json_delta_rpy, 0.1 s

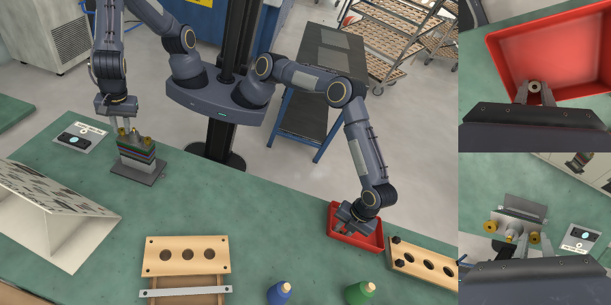R 525 -177 973, 0 0 -100, 37 -93 0, 24. L 498 609 818, 0 0 -100, 31 95 0, 25. Base. Camera 1032 253 1576, -68 -10 -73, -30 94 16

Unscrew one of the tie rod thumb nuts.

{"right": {"grip": 0.35}, "left": {"grip": 0.36}}
